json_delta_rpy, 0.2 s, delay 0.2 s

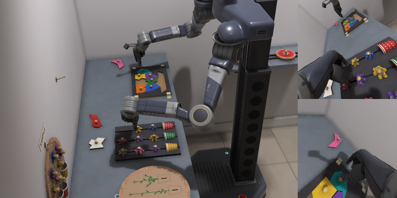R 442 -440 847, 0 0 -100, 27 -96 0, 22, tips 15 21 125, 15 73 126, 7 43 71, -10 41 64, -22 40 58. L 493 168 860, 0 0 -100, -12 99 0, 13, tips 15 -27 124, 15 -67 125, 6 -44 74, -10 -40 66, -21 -39 60. Base. Camera 457 1503 1992, -3 -80 -59, -99 8 -6

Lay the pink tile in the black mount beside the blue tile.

{"right": {"position": {"x": 34.0, "y": -37.6, "z": -0.3}, "rotation": {"roll": -0.2, "pitch": 0.0, "yaw": -3.1}, "grip": 0.23, "ring": {"ring_x": 0.1, "ring_y": -1.0, "ring_z": 0.8}, "little": {"little_x": 0.4, "little_y": -0.5, "little_z": 1.0}}, "left": {"position": {"x": 0.4, "y": -0.3, "z": -0.2}, "grip": 0.13}}
